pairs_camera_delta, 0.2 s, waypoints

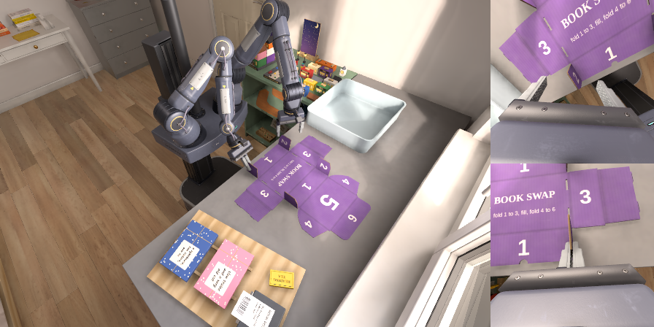R 20 19 1155, 46 82 36, -71 57 -41, 2. L 213 -153 1164, 8 64 77, -99 16 -3, 99. Base. Camera 953, -5 -63 -78

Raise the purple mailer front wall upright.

R: position x=-6 y=+1 z=-8 rotation rx=+4.0 ry=-4.2 rz=+1.9 grip=-2 | L: position x=+4 y=+6 z=-5 rotation rx=+0.6 ry=+4.6 rz=+4.4 | base forward=+0 left=+0 turn_left=+0.0
